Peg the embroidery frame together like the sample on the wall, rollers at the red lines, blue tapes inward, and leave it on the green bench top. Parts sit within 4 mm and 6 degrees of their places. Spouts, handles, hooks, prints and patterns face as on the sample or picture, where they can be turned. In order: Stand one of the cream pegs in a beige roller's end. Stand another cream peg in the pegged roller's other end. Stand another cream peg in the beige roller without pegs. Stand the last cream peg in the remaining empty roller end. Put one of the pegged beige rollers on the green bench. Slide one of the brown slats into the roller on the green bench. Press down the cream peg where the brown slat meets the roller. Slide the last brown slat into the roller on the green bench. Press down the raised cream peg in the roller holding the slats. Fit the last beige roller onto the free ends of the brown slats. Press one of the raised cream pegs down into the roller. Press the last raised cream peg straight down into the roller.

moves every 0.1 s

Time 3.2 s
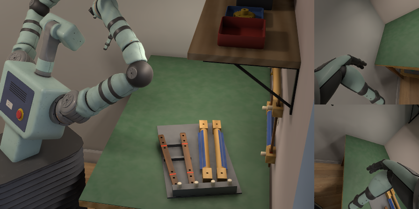C532 R455690665472596502576521561080t513490603i518589604m503590605e481682595 L435689752500600500424500435080t513510603i518411604m503410605e359684762

R473500503498503520500e511508520
R472498500496504523500e512511522
R473497497495504525500e514516523
R474495493493504526500e515519524
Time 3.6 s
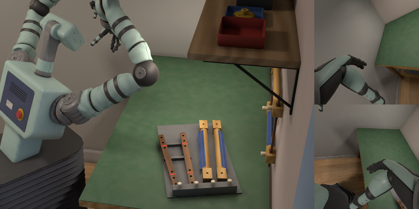C532 R442689665440580499567551554080t513490603i518589604m503590605e486687604 L435689752500600500424500435080t513510603i518411604m503410605e359684762

R477492487490504528500e515522525
R481489482487504530500e516528525
R488487477485503531500e516533523
R498485471483501531500e516539521
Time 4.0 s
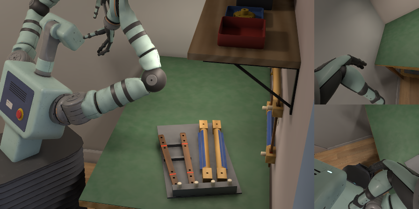C532 R434683655411545490538585537080t513490603i518589604m503590605e492698615 L435689752500600500424500435080t513510603i518411604m503410605e358684762

R506483464481497531500e514545522
R514481456485489531500e511547524
R519475444495475531500e506545526
R525472431511459533500e501540534
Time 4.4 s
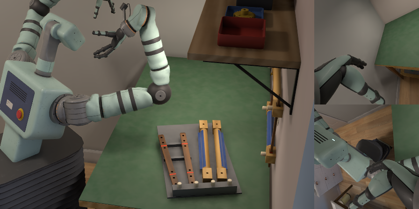C532 R441674637405503468495597524080t513490603i518589604m503590605e497717625 L435689752500600500424500434080t513510603i518411604m503410605e358684762

R533472424528448535500e494529543
R544478423539442539500e487519551
R555487426541441542500e482510552
R563499428537442543500e479503549
